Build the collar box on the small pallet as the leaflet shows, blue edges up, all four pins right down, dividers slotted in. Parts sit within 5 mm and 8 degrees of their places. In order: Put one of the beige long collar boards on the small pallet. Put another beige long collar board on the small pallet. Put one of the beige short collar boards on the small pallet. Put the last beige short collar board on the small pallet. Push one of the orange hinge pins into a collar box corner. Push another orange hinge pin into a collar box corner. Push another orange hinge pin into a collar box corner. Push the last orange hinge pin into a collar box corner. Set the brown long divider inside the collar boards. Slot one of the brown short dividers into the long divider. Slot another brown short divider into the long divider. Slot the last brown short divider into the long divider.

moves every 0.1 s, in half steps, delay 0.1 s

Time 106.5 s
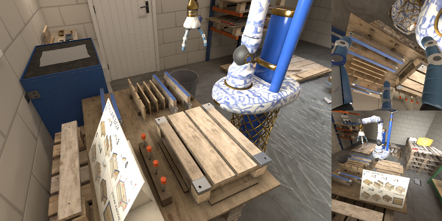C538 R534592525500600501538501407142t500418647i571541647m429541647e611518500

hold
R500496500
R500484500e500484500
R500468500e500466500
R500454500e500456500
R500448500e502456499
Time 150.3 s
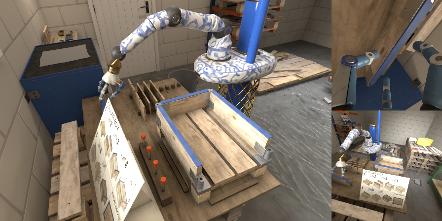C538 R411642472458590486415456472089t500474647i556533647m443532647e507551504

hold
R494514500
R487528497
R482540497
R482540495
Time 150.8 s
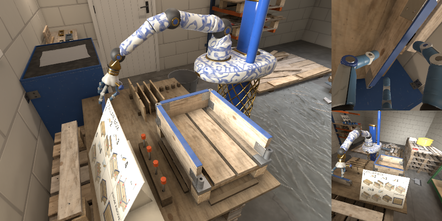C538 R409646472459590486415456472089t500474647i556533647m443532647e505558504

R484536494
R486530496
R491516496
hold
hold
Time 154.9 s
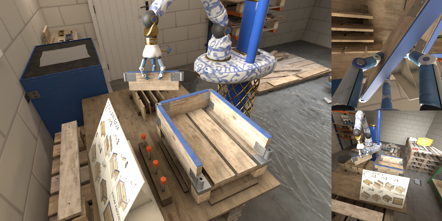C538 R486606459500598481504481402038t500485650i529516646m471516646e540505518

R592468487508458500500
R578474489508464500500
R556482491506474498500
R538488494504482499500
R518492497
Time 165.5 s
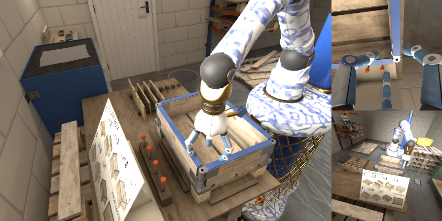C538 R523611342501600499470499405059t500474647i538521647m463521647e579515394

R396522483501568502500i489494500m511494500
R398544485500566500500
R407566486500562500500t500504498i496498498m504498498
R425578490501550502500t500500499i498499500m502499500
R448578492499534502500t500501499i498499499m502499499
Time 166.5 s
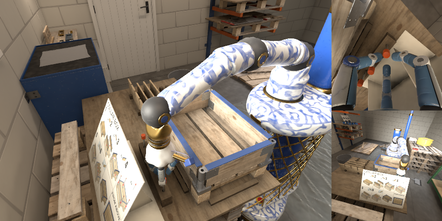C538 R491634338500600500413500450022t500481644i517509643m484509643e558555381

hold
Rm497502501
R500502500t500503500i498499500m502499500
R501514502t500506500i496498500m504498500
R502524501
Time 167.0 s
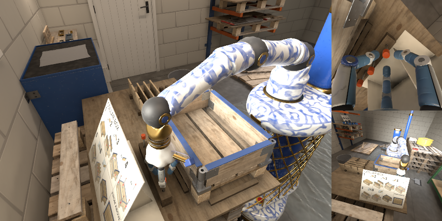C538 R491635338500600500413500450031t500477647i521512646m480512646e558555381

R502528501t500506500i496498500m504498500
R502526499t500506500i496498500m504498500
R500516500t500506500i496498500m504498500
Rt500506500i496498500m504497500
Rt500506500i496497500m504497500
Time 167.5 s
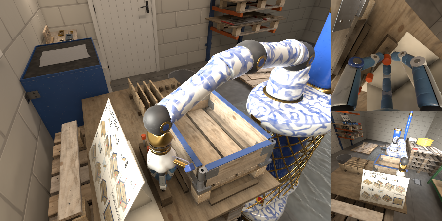C538 R491640338500600500413500450017t500485647i515509647m485509647e557557381

Rt500501500i496497500m500499500
Rt500503499i498499499m503498499
Rt500506497i494497497m507496496
Rt500508496i493496496m510494495
hold
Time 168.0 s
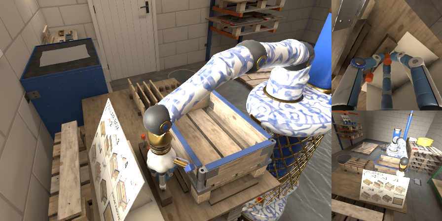C538 R491640338500600500413500450014t500487647i514508647m486509647e557557381

R500496500i493495496
R500480500
R500460500
R500434500
R502410499
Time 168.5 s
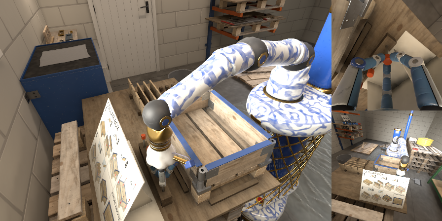C538 R491634338500600500413500450014t500488647i514508647m486508647e558555381

R506390500500496500500
R515380500500492500500t500507496i491496495m510494495
R526378497500484500500t500508496i490495495m511494494
R540382493501476498500t500509495i489494494m512493493
R554396491501466498500t500509496
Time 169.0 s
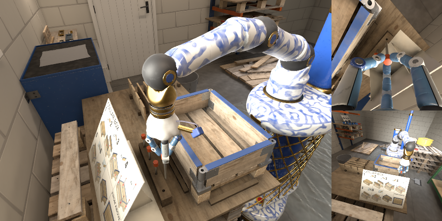C538 R495605337499600499418499443013t500488646i513508646m486508647e562543383

R562414493502460499500m512493494
R573440492500456500500m511493494
R578464489500454500500
R570486491502456499500
R560500492501462498500
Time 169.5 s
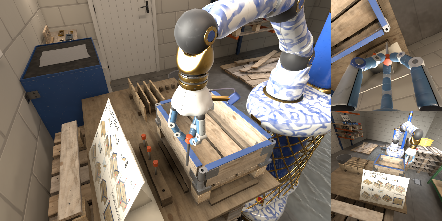C538 R514588334499600500448499415013t500488647i513508646m486508647e576521387

R544506494501474498500
R528506496499482498500
R514504498t500507497i491496496m510494495
Rt500506497i493497496m508495496
R500500500
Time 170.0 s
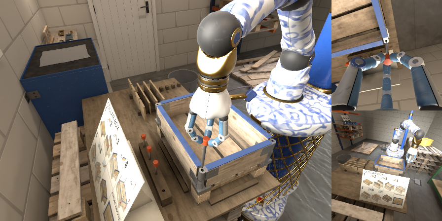C538 R521589333500600500461500408013t500488647i513508646m486508647e580517389

hold
hold
R501504502
R501510504499500498500
R499510504
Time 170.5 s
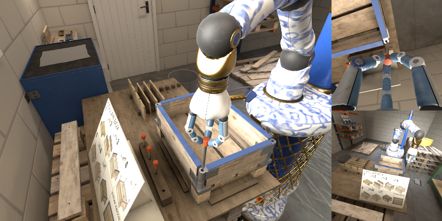C538 R521590333501600499461500408013t500488647i513508646m486508647e580517389

R499508502499500498500
hold
hold
hold
R501502502501500502500
R501504502
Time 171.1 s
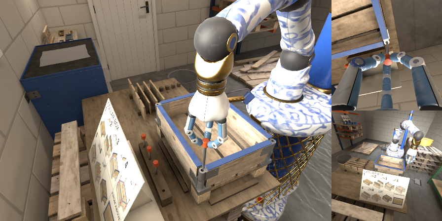C538 R521592334502600499461500408013t500488647i513508646m486508647e579518389

R502508499501500502500
R502514499502500501500
R500520500
R501524502
R501534502
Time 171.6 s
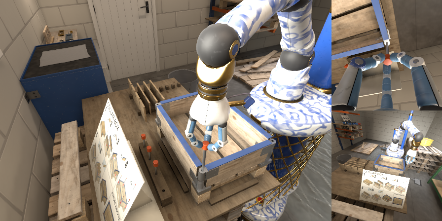C538 R521595334500600501461501408013t500488647i513508646m486508647e579518388

R500542500i493496497m509496496
R500548500
R500550500
R501550502i492496496m509494495
R500550500t500507497i490495496m510494495
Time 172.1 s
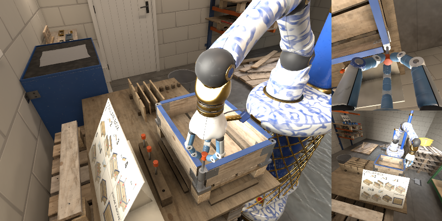C538 R521607334500600501461501408014t500488646i514508646m486509647e577521387

R500548500t500508497i489494495m511493494
R501544502t500507497i491495496m510494495
R501532502t500506497i492496496
R500520500m509495495
R500510500
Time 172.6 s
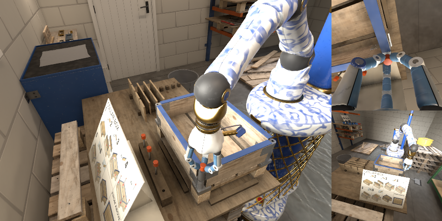C538 R521618334500600501461501408013t500488647i513508646m486508647e575524385

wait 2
R500500500t500503499i496498498m505497498
Rt500499500i500499500m500499500
R500498500i501500500m499500500
R500494500t500498500i501501500m499501500
R500482500t500498500i502501500m498501500
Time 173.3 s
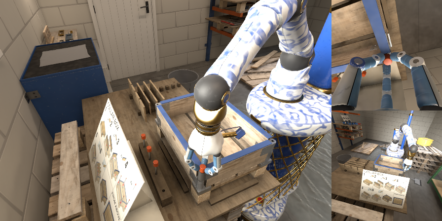C538 R521619334500600501461501408016t500486647i515509647m485509647e575524385

R500472500t500497500i502502500m498502500
R499470502500502500500t500490500i507504500m493504500
R493472504500504500500t500490500i507504500
R478478512500510500500t500492500
R462484521500518500500m498501500
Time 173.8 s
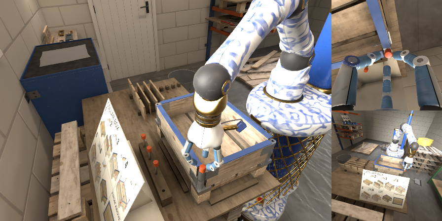C538 R520612334500600500459500409033t500476647i521512647m479513647e576522386

R443494533500528500500i501500500
R426504541500536500500
R416522548500542500500
R412540549500544500500
R414560549500542500500
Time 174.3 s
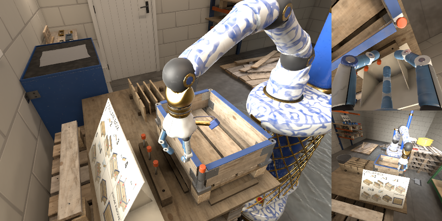C538 R503614345501600500434501425036t500474647i523513647m478513647e569528388

R421570545499538502500
R437570536499530502500
R454562527501524502500
R467548517501516502500
R480534510499510502500
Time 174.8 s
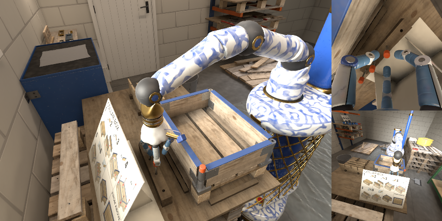C538 R485632355501600500414501448036t500474647i523513647m478513647e555549389

R491518507
hold
hold
hold
hold
R502512499t500503500i497499500m503498500
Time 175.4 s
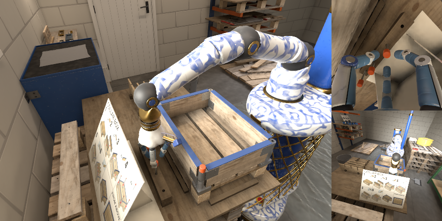C538 R484634355500600500413500450036t500474647i523513647m478513647e555550390

R502526499t500505500i495498500m505497500
R501530498t500505500i496498500
R499524498t500505500i496497500m505497500
R500514500t500505500i496497500m505497500
Rt500505500i496497500m505497500
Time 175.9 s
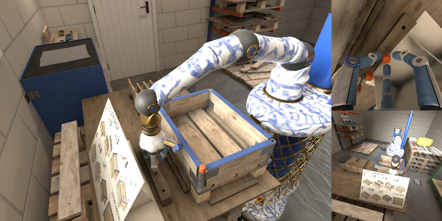C538 R484640355500600500413500450024t500481647i518510647m483510647e554553389

Rt500505500i495497500m505497500
Rt500505500i495497500m505496500
Rt500500499i495497500m501499499
Rt500503498i497498498m505497497
Rt500507497i493496496m509495495
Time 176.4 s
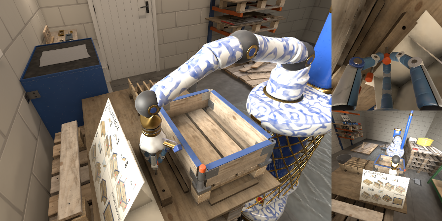C538 R484640355500600500413500450016t500484647i513507648m486508648e554553389

Rt500508497i493496495m510494495
R500496500
R500482500i492496496
R500462500
R502438501
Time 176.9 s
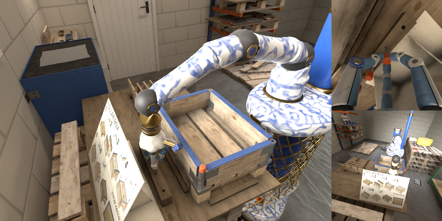C538 R484636355500600500413500450014t500485647i513507647m487508647e554551389

R502416501
R504396501
R511384501
R523380502t500508496i491495495m510493494
R540384501500498500500t500509496i490494495m511492494
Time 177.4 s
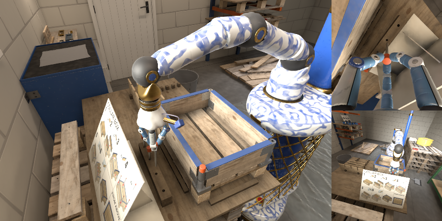C538 R486613355499600499413499450014t500485647i513507646m487508647e558541391

R559392502i489494494m512492493
R574402504501496498500t500509496
R590416504501496498500
R603432505
R614448506499496498500
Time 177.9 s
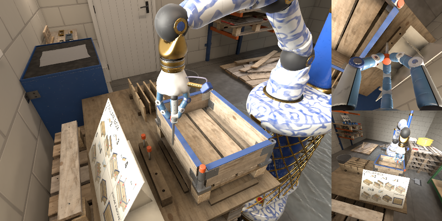C538 R507586356499600499415499448013t500485647i513507646m487508647e578514397

R620462506501496498500
R622478506501496498500
R624490505501496498500
R626500506501494498500
R626506506
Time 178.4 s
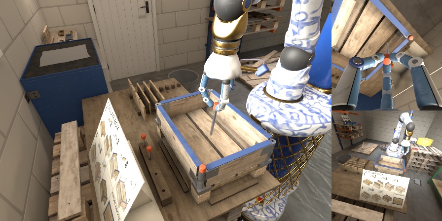C538 R535580357499600499416499445013t500485647i513507646m487508647e597501405

R624514507501496498500
R624520507501496498500
R622524507501496498500
R618528507501496498500
R605528504501496498500
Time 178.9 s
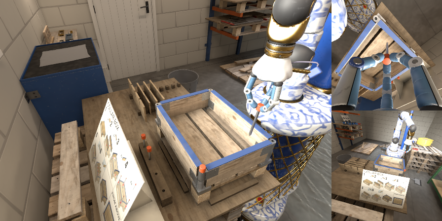C538 R567585359499600500419499442013t500485647i513507646m487508647e616494416

R586524503
R563516503499498498500
R542510503499498498500
R521506502t500508496i492494495m510492494
Rt500507497i493495497m508493496
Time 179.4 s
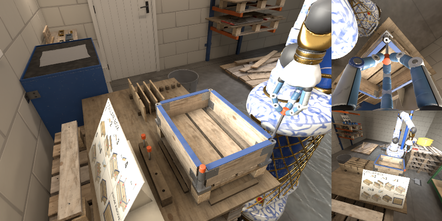C538 R585590360499600500420499440013t500485647i513507646m487508647e625493423

hold
hold
R500502500499500498500
R498504501501500498500
R498506501501502498500
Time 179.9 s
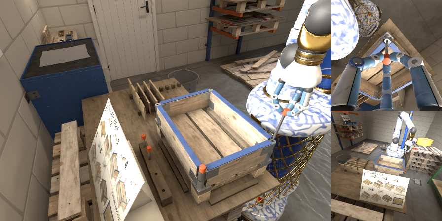C538 R585590360500600500420500440014t500485647i513507647m487507647e624493422

R498506499501502496500
R498506499
R498506499501500498500
hold
hold
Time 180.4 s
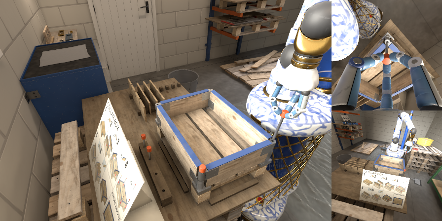C538 R585592360503600501420503441014t500485647i513507647m487507647e622493421

hold
R500500500498500501500
R500502500496500501500
R500506500
R500512500
R500518500
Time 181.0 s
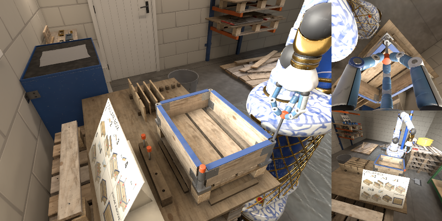C538 R585593359502600499420502441014t500485647i513507647m487507647e623493421

R500524500
R501536502
R500546500
R498548501
R500550500t500508496i491494495m510493494
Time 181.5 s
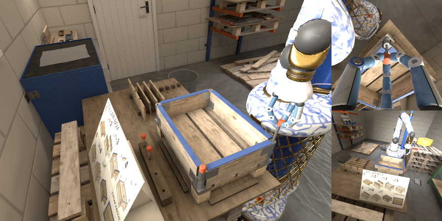C538 R585602359503600500420502440014t500485647i513507647m487507647e620494417

R500550500t500509496i490494494m511492493
R500548500i490493494m512492493
R501546502
R501542502i490494494
R500532500
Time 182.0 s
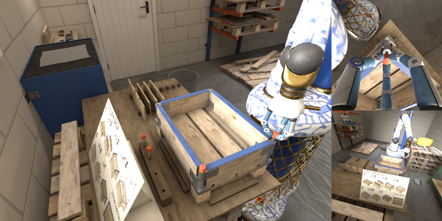C538 R585615360503600500420502440013t500485647i513507646m487507647e614495410

R500520500
R501510502t500508496i492495495m510493494
Rt500507497i494496497m508494496
Rt500508497i492495496m508493496
Rt500509496i490495495m509493495
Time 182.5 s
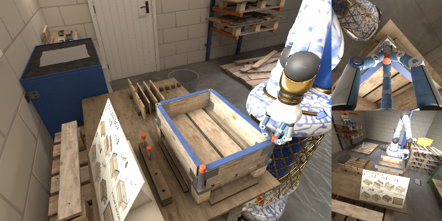C538 R585619359502600499420502440013t500485647i514507646m488508647e611496408

Rt500507497i492496496m507494496
R498500501t500502499i497499499m502498499
R498498501t500499500i501500500m499500500
Rt500499500i501501500m499501500
R500494500t500498500i502501500m498501500
R500482500t500498500i502501500m497501500
R500470500t500495500i505503500m494503500
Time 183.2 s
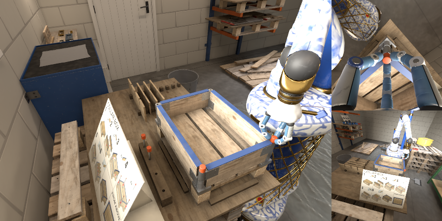C538 R585617359502600499420502440019t500482647i516508647m486509647e612496409

R499466502t500492500i507505500m491504500
R494468502500502500500
R476474503500504500500
R455478504500506500500
R429478507500510500500
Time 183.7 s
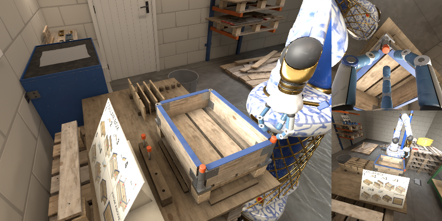C538 R582610360502600499419501442035t500474647i522512647m478513647e615495412

R407476509501512502500
R389478512501514502500
R381480514501516502500
R377486513501518502500
R375490514501518502500
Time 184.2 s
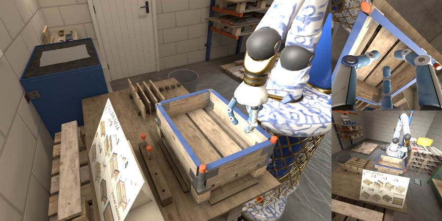C538 R552604363502600499411501454036t500474647i523513647m477513647e603498408

R375498514501516502500
R375502514501516502500e433536469
R375508514501518502500
R375512514501518504500
R375520514499516504500
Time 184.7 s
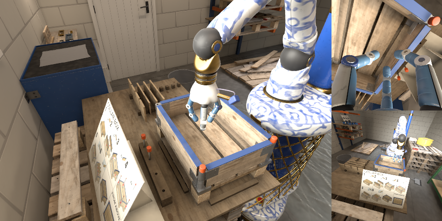C538 R519605368502600500405502469036t500474647i523513647m477513647e584509401

R379528513499516504500
R381538512501516504500
R385546511501516502500
R393562509499514502500
R405574510499514504500
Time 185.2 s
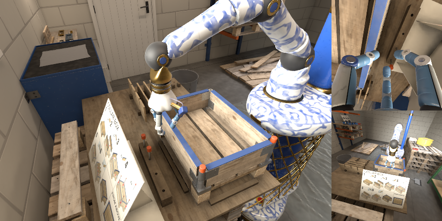C538 R491613371502600500402502481036t500474647i523513647m477513647e566525398

R429578507499510504500
R455574502499506502500
R477560500
R491544498
R498522499
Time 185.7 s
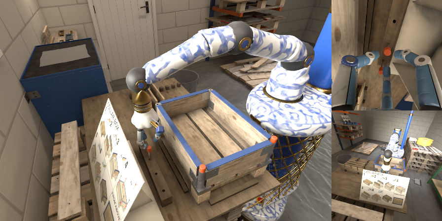C538 R477631373501600500401501487036t500474647i523513647m477513647e552548397

hold
hold
hold
hold
R502514499t500504500i497499500m503498500
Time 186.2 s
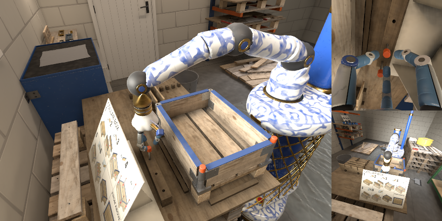C538 R477633373500600500401500487036t500474647i523513647m477513647e552549397

R502528499t500506500i495498500m505497500
R501532498t500506500m505497500
R500526500t500506500i495497500m505497500
R500516500t500506500i495497500m505497500
Rt500506500i495497500m505497500
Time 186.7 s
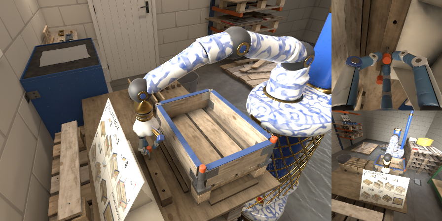C538 R477640373500600500401500487023t500482647i517510647m483510647e551552396

Rt500506500i495497500m506497500
Rt500504499i495497499m502499499
Ri497498498m504498498
Rt500506496i494496496m508495495
Rt500508496i492495495m510494494
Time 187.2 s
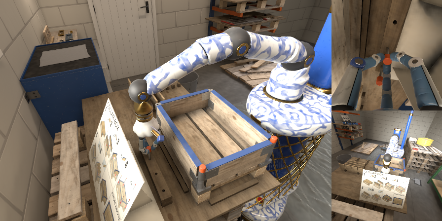C538 R477640372500600500401500487015t500486647i514508647m486508647e551552396

Rm510494495
R500496500t500507497
R500482500m509495496
R500466500
R500442500
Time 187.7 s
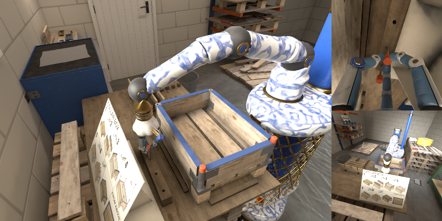C538 R477638372500600500401500487014t500487647i514508646m486508647e551551396

R501422502
R502404508500502500500
R502396516500504500500
R504392530501510498500t500508496i490495495m510493494
R507394546501514498500t500509496i489494495m511492494
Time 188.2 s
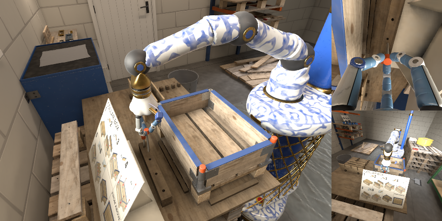C538 R477615375499600500401499490014t500487647i514508646m486508647e554542398

R511398561500518500500i488494494m512492494
R514406573500522500500
R515418585501528498500i489494494
R516434595501530498500m512493493
R516456603502532499500
